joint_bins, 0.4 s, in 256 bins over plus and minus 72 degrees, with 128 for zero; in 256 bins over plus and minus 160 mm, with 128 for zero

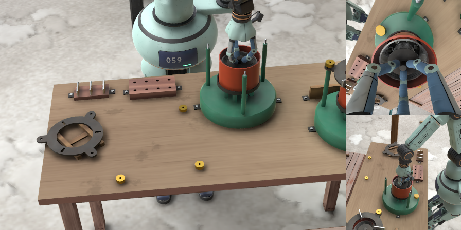R joints -29 9 120 -7 45 24, 333 183 198, -1 -2 -100, 99 16 -1, 17, tips 0 -18 147, 14 8 146, -14 8 147. Torso joints 278. Base. Camera 1838 -93 1289, -75 2 -66, 8 100 -5

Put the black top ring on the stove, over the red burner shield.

132 121 126 129 137 120 56 128 126 128 130 129 128 126 129 128 128 128 128 128
